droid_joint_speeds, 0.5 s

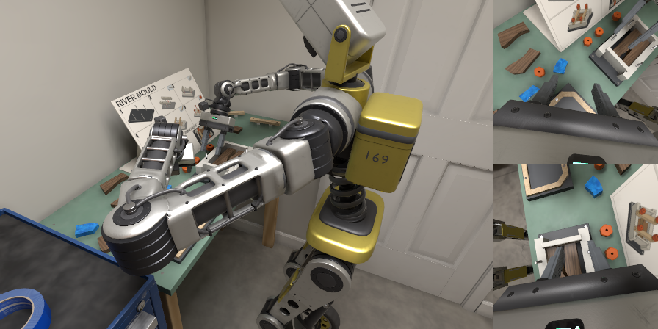R joints 72 38 -81 98 -84 64 -40, 443 -42 92, -4 53 -85, 100 8 0, 46. L joints 72 66 -79 126 -105 54 11, 427 156 135, 38 -45 -81, -77 -64 0, 65. Torso joints 454. Base. Camera -71 671 614, 39 -74 -55, -88 -48 2

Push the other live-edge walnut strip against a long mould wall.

[0.00, -0.01, 0.00, -0.03, 0.01, 0.00, -0.02, 0.24, 0.00, 0.00, 0.00, 0.00, 0.00, 0.00, 0.00, 0.41, 0.000, 0.000, 0.000, 0.000]
